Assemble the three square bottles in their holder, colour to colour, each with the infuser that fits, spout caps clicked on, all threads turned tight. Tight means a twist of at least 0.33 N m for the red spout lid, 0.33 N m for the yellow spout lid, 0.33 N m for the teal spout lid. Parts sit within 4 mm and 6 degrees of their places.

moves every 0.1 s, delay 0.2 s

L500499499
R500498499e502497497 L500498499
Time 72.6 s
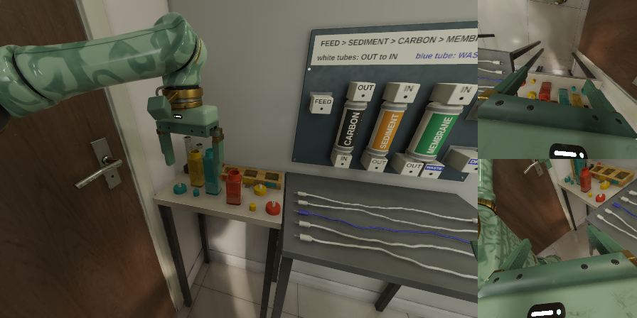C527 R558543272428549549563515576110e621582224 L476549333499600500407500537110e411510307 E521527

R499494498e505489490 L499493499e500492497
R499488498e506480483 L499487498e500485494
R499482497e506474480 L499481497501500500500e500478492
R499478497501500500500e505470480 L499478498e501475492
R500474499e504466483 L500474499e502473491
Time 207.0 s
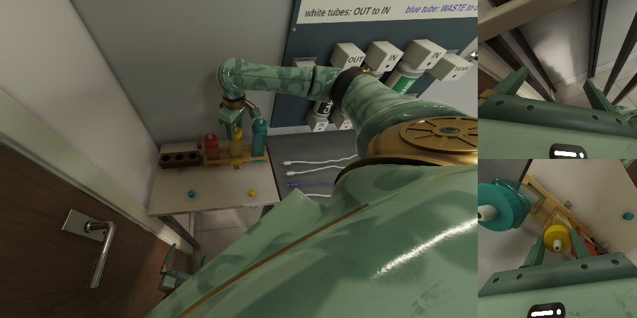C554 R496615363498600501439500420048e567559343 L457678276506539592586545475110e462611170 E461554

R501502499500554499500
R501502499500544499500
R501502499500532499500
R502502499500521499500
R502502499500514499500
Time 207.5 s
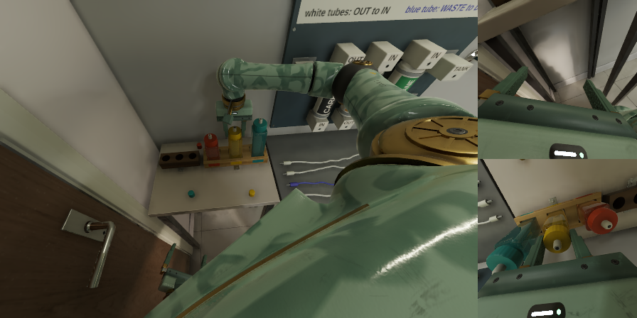C554 R496616363498600501400498502048e567557344 L457678276506539592586545475110e462612170 E461554

R501502499499511498500
R501502499499510498500
R502502499500510499500
R502502499500511499500
R502502499500511498500
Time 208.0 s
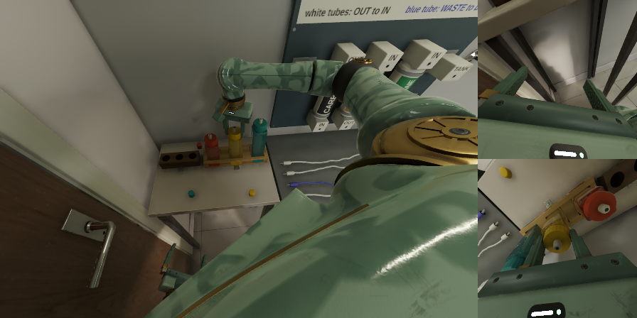C554 R495616363498600501405498530048e567556344 L457678276506539592586545475110e462611170 E461554

R502502499499511498500
R502502499499511498500
R500500500500500500500
hold
hold
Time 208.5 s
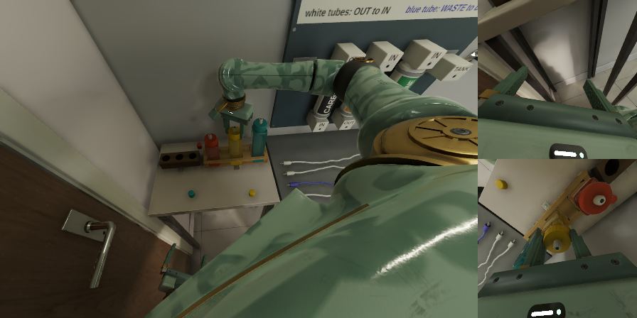C554 R495616363498600501411498546048e567555344 L457678276506539592586545475110e462611170 E461554

hold
hold
R501500500500500500514
hold
R500499500
R499491499
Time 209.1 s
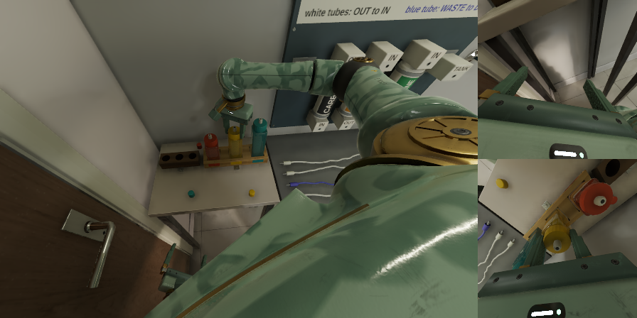C554 R495616363498600501410498543059e567555344 L457678276506539592586545475110e462611170 E461554

R499478499501499500480
R501468496501491500500
R504466490502478500500
R506475485503464499500
R508490481504455498500
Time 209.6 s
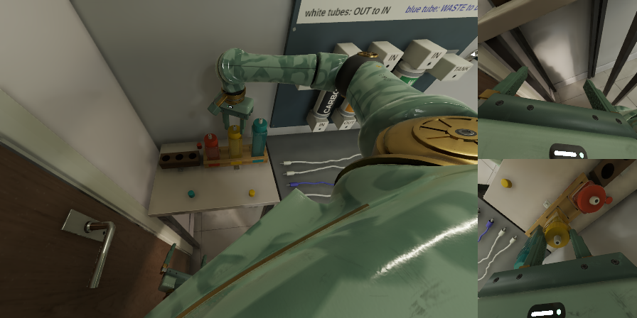C554 R495608363498600502408497539047e568552344 L457678276506539592586545475110e462611169 E461554

R508503480504451497494
R508510480504450497500
R508514479504450496500
R508517479505450495500
R509523479504450494500
